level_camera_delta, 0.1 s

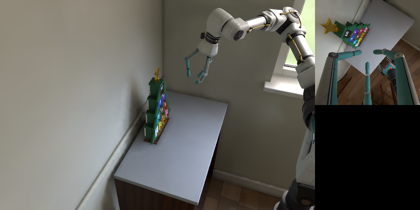R 163 733 1069, -25 96 10, 92 26 -30, 44, tips 0 -28 199, 25 14 200, -24 14 199. Base. Camera 1912, -1 64 77, 100 1 0

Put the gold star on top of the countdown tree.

R501502499500500500501t500501500i500500500m500500500 B500500500
